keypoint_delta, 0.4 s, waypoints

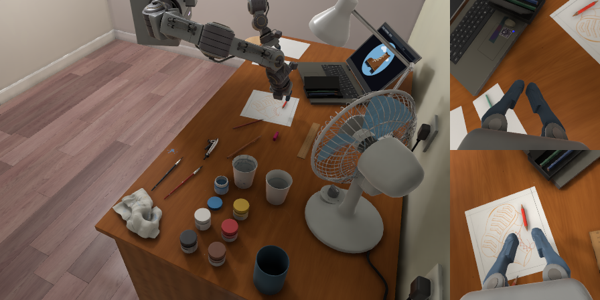R 230 678 1035, 26 84 48, 91 -4 -41, 22. L 245 673 1322, 49 78 -40, -86 34 -38, 4. Base. Camera 749, 1 68 73, 100 -1 0

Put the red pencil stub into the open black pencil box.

R515521511493496508494499509 L516501400494487474479477444
